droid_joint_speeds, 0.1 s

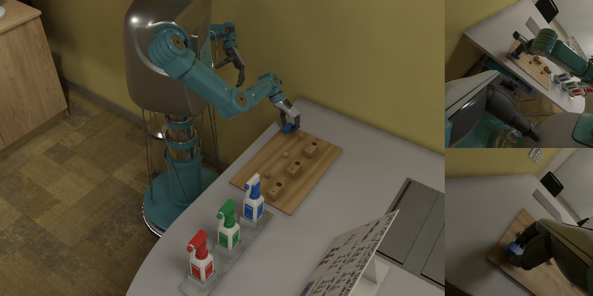R joints 47 -2 -82 68 5 -87 102, 466 12 36, 0 0 -100, 88 -47 0, 18, tips 15 30 124, 21 63 125, 4 63 125. L joints -35 12 15 134 76 -82 35, 190 133 183, -32 -92 -22, -80 14 58, 96, tips 15 12 123, 21 -106 124, 4 -106 125. Torso joints 367. Base. Camera 428 -1448 1281, -12 71 -69, 99 16 -1

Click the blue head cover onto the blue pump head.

[0.20, 0.40, -0.02, 0.84, 0.23, -0.46, 0.02, 0.96, 0.000, 0.000, 0.000, 0.000, 0.000, 0.000, 0.000, 0.000, 0.000, -0.01, 0.00, 0.00, 0.01, 0.00, 0.00, 0.00, 0.00, 0.000, 0.000, 0.000, 0.000, 0.000, 0.000, 0.000, 0.000, 0.000, -0.001, 0.000, 0.000, 0.00]
